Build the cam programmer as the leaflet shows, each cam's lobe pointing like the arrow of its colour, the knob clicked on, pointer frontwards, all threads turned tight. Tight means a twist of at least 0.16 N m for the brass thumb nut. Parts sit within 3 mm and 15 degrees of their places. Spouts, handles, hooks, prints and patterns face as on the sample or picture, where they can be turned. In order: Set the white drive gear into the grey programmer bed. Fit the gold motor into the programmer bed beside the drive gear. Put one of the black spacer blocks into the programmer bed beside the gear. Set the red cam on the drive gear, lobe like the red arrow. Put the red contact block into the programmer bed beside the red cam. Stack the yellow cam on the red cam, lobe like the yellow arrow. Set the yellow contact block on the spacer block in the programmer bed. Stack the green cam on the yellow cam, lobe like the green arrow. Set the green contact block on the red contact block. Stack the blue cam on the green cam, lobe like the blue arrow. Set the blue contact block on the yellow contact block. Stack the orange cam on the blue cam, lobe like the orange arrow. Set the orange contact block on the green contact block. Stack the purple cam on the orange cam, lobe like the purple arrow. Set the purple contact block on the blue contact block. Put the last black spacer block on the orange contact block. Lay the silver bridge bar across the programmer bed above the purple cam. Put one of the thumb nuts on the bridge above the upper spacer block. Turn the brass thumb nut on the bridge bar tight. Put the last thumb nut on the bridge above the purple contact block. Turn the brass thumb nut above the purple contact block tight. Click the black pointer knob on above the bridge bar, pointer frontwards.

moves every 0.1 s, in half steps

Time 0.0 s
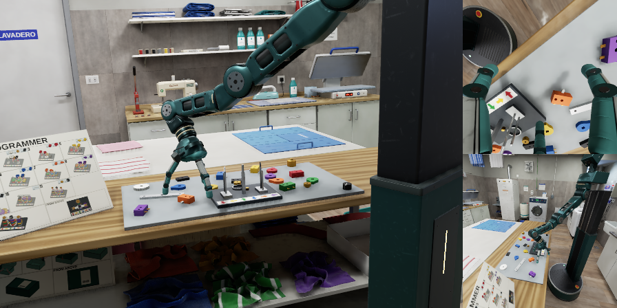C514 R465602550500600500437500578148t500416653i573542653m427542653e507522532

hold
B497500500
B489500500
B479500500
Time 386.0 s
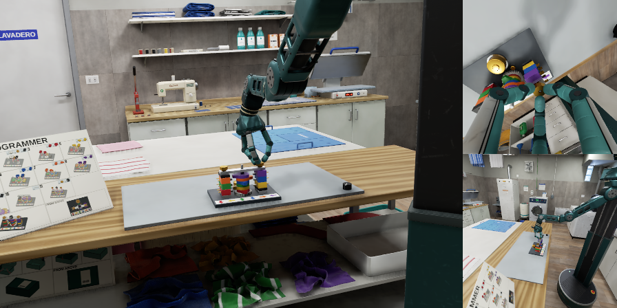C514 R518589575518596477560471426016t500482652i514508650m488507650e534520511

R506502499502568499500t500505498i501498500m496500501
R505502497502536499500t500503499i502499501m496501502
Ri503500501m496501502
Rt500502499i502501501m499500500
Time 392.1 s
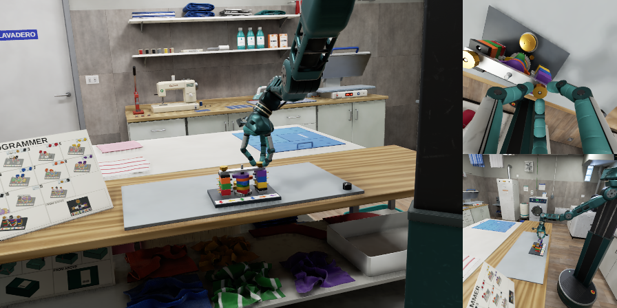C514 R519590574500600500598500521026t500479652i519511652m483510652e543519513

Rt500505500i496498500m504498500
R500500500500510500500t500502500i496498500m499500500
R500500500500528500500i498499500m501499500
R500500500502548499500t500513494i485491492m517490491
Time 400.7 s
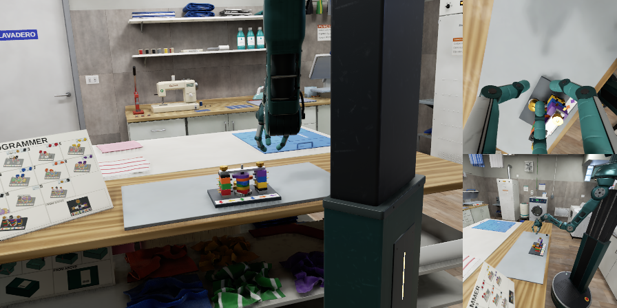C514 R532583595500598520513520403040t500471652i524514652m475514653e529544502

R596536478478516501500
R598538479475518500500
R600538478478518501500
R600536474483518503500
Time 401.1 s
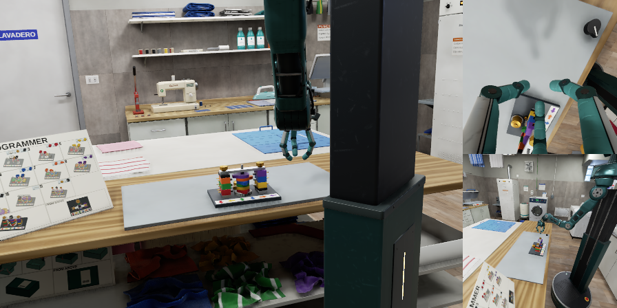C514 R554592590500600503500503400040t500471652i524514652m475514653e536541506

R601534471491518500500
R599534472497518499500
R600534474499518498500
R598536475499516498500
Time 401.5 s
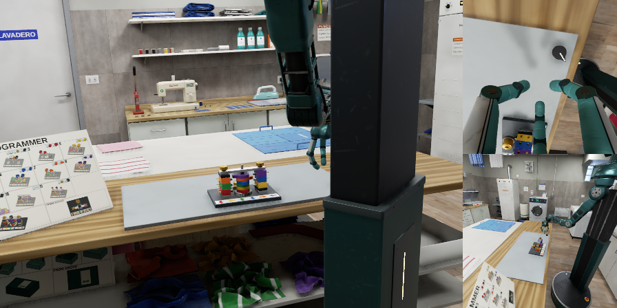C514 R576599583500600500486500401040t500471652i524514652m475514653e544540506

R587534476500514500500
R576530480502514499500
R553526484501510497500
R529522491499506498500
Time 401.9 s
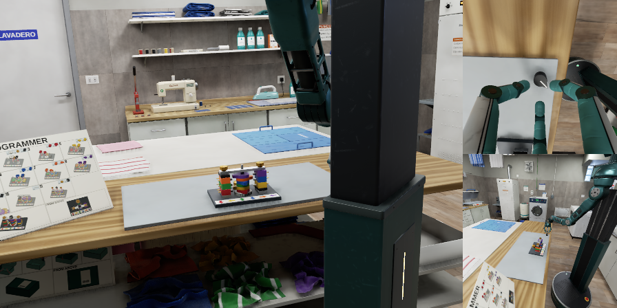C514 R591606579500600500478500403040t500471652i524514652m475514653e552537507

R512512498
hold
hold
hold
hold
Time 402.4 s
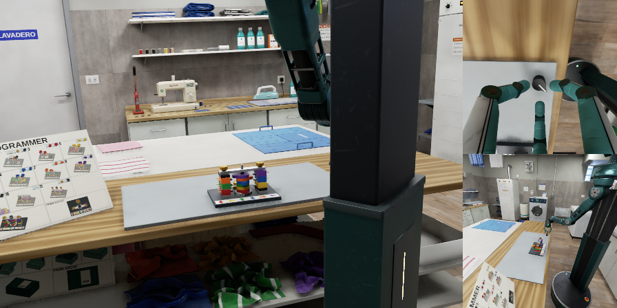C514 R592607579500600500477500403040t500471652i524514652m475514653e553537507

hold
hold
R498500501
hold
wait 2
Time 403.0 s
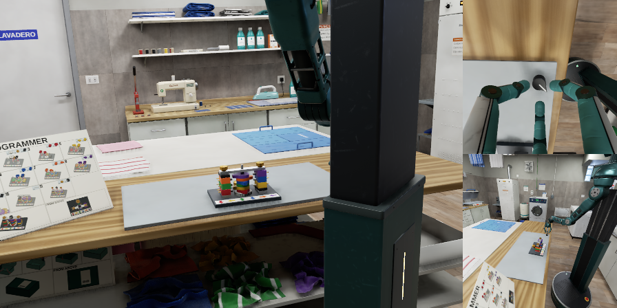C514 R592607579500600500477500403040t500471652i524514652m475514653e553537507

R501512502
R502526503
R499530503
R499526503t500503500i498499500m503498500
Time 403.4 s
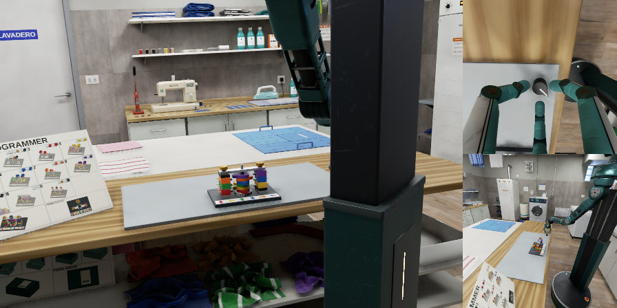C514 R592611580500600499477499403040t500471652i524514652m475514653e554535509

R500518500t500505500i496498500m505497500
R500510500t500505500
R499506498t500505500i496498500m505497500
R500504500t500505500i496498500
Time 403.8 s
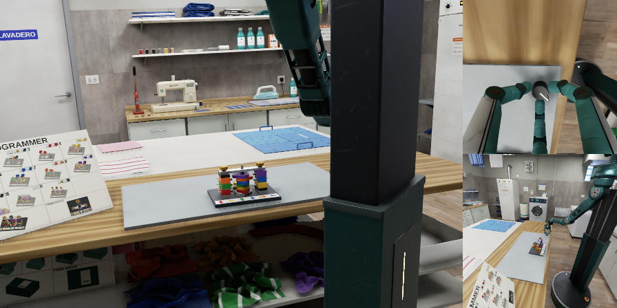C514 R592614580500600500477500403030t500477652i521512652m480511653e554535510

Rt500503499i495497498m505497498
Rt500511495i485491493m515491492
Rt500518491i476486486m524486485
Ri478487487m522487486
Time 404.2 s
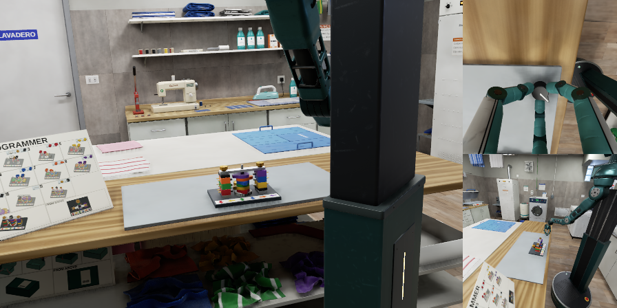C514 R592614580500600500477500403024t500480652i518510652m483510652e554534510

Rt500516492i480488488m520488488
R499494498t500515493i480489489m519489489
R499488498i481489489
R493482504t500514493
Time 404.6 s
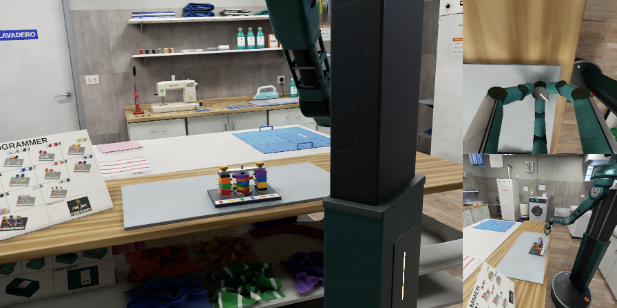C514 R592613580500600500477500403023t500480652i518510652m483510652e554535510

R485478506
R479480507
R476486507
R486492503
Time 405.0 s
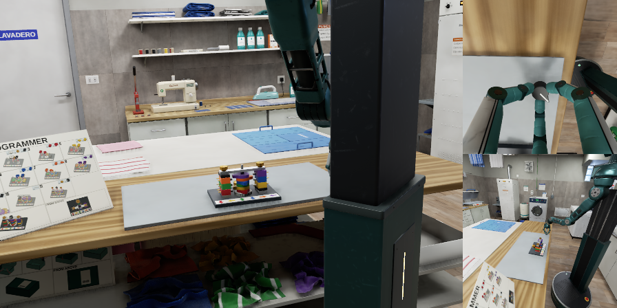C514 R588609581500600500477500403023t500480652i518510652m483510652e551537508

hold
hold
hold
R488488500501498502500
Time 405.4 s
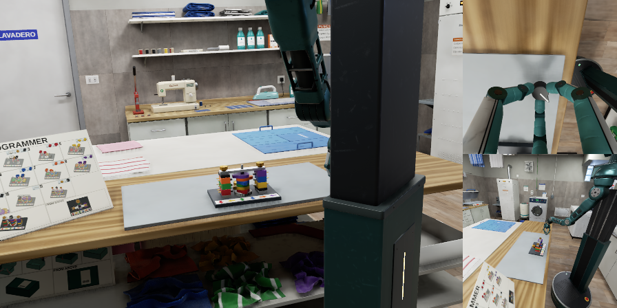C514 R587609581500600500477500403023t500480652i518510652m483510652e551537508

R473476497500494500500
R449466494500490500500
R429460492500484500500
R411456488500480500500
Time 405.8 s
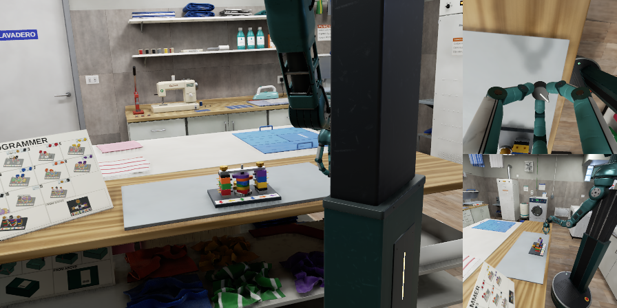C514 R577602580500600500485500401023t500480651i518510652m483510652e545541503

R404454488500478500500
R399454488500474500500
R399454488498474501500
R400454490499474503500
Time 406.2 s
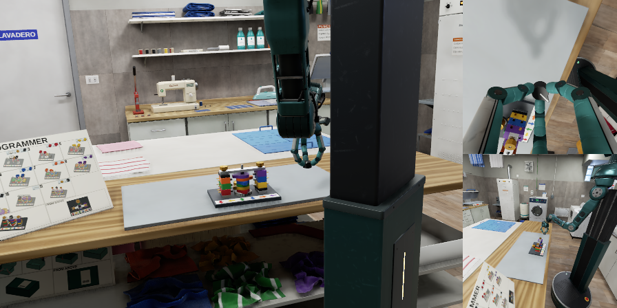C514 R555592577501600500503500400023t500480651i518510652m483510652e536545497

R398456491499472503500
R397460489498470501500
R395464488500470500500
R393472489501468502500
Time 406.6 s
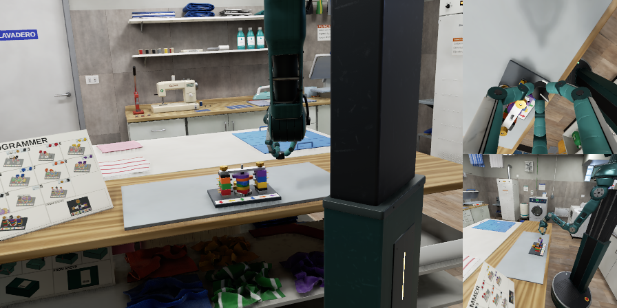C514 R532583575501600501525500403023t500480651i518510652m483510652e530546495

R393480489499468503500
R402490489498470501500
R414500491498474501500
R434506493499482503500
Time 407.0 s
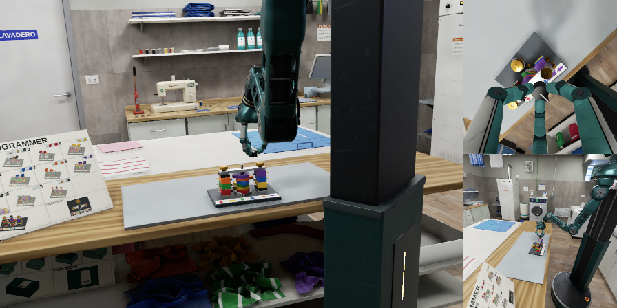C514 R510580572501600500546500411023t500480651i518510652m483510652e525546495

R454508496501488502500
R476510498500492500500i480488488
R490512499
R496510500501498502500
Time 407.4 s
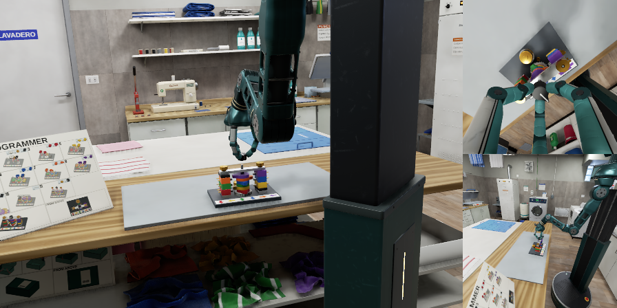C514 R504582572500600500552500415023t500480651i518510652m483510652e523546495

R497508499
R500504500
hold
hold
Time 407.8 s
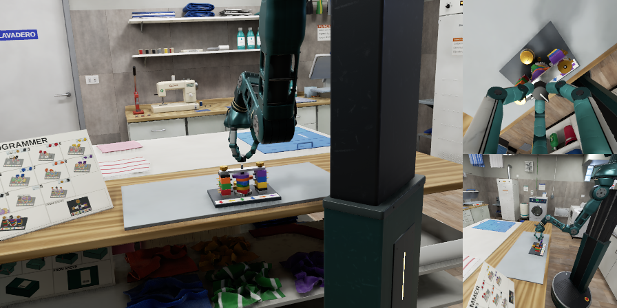C514 R503584572500600501553501415023t500480651i518510652m483510652e523546494

R502504499498500501500
R501508497497500502500
R502510499
R502512499
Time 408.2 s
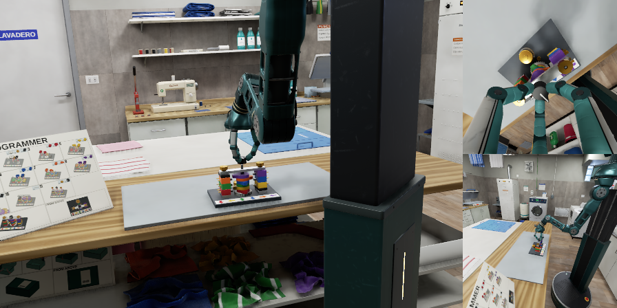C514 R504585571499600499553500415023t500480651i518510652m483510652e523546494

R500514500
R500516500
R500516500
R500514500
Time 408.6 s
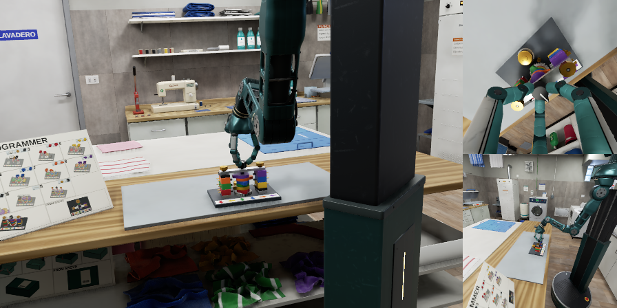C514 R504589571499600499553500415023t500480651i518510652m483510652e523547493

hold
hold
R500506500t500519490i476485484m523487485
R500512500t500528483i466480472m533481474
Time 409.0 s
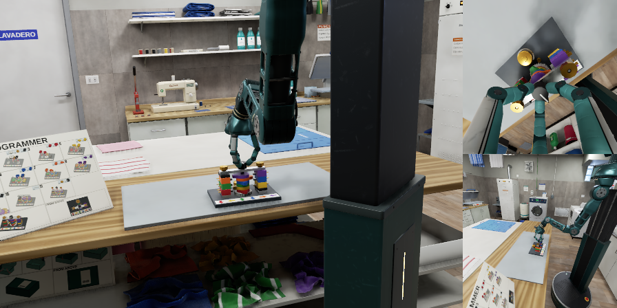C514 R504589571499600499553500415023t500480651i518510651m484509651e523547493

R501516497t500529482i465479471m535480472
R502522499i465479472
R500526500i465479472
R502530499i465480473m535480472
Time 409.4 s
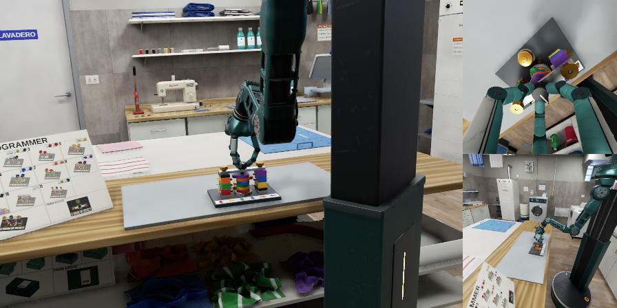C514 R503590572498600500553501415022t500481651i517510651m484509651e523547493

R501530497
R501530497
hold
hold
R500514500
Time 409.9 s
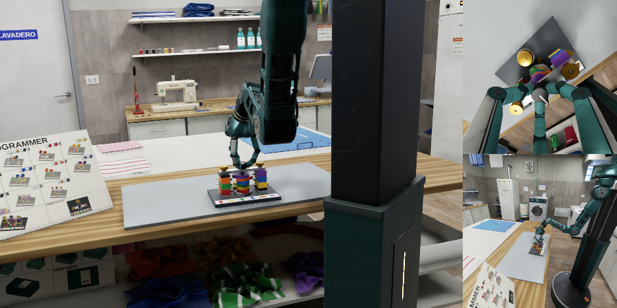C514 R503591571498600500553501415021t500481651i517510650m485509649e523547493

R500506500
R500500500
R502494499
R502494499
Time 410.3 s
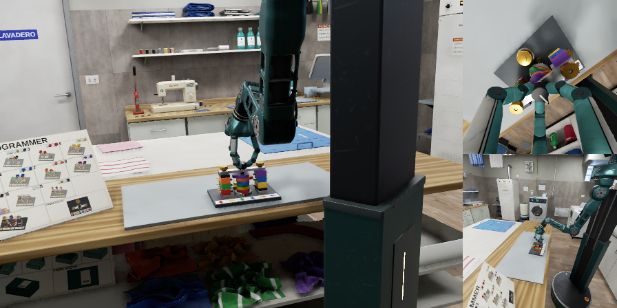C514 R503591571499600499553499415021t500481651i517510651m485509650e523547493

hold
hold
Rt500516492i480489489m519489489
R500496500t500501500i499500500m501500500
Rt500499500i501500500m499500500
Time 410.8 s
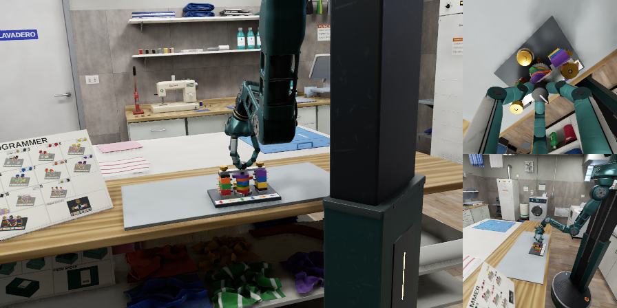C514 R503590571499600499553499415025t500479652i519511652m483510651e523547493

R502496499t500499500i501500500
R502490499t500499499i501500499m500500499
R501482497t500502499i499499499m502499499
R502464495t500496499i504502500m496502500
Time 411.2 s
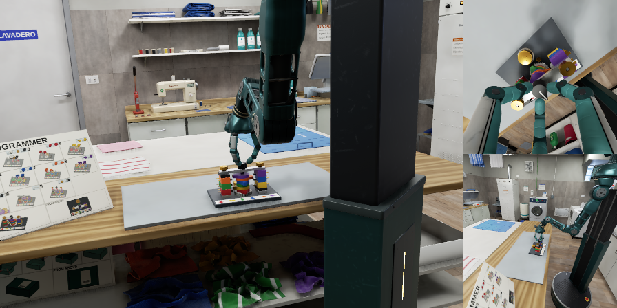C514 R504587571499600499553500415026t500478651i519511651m483510650e523547493

R505448484t500488500i510506501m489507501
R508432461t500482501i515509501m483510502
R512426440t500481501i517510501m481511502
R515428432t500482500i517510500m482511501
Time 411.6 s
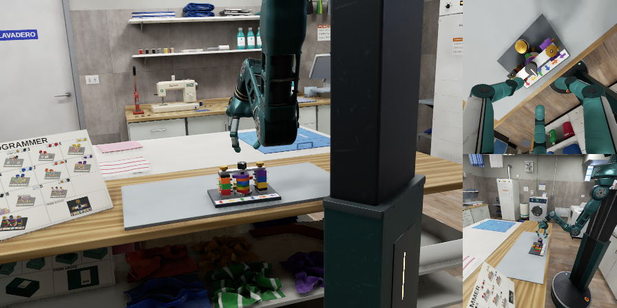C514 R506572562499600500553501415066t500458652i535520652m465520652e524548491

R513436433t500486500i513508500m486508500
R510452448t500492500m492505500
R508470466
R505486484
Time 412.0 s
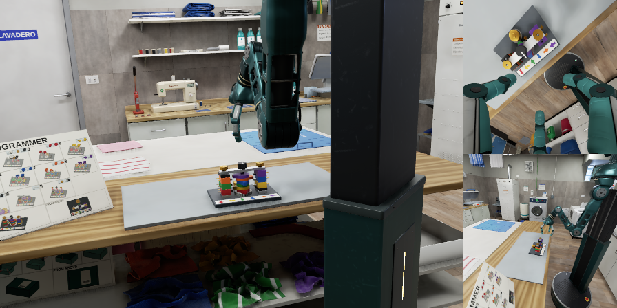C514 R508563552499600500553500415089t500447652i545526652m454526652e525548488

hold
hold
hold
hold
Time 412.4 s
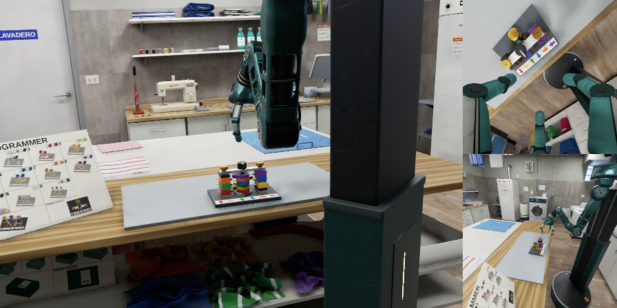C514 R508562552499600499553500415089t500447652i546526652m454526652e525548488

hold
hold
hold
hold
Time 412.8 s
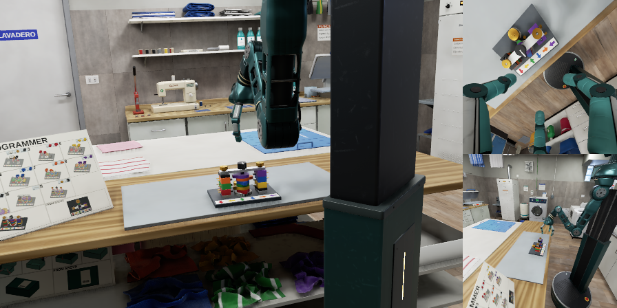C514 R508563552499600499553500415089t500447652i546526652m454526652e525548488

hold
hold
hold
hold
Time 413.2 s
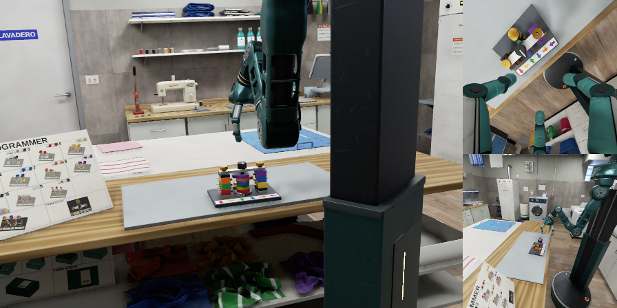C514 R508563552499600499553500415089t500447652i546526652m454526652e525548488

done
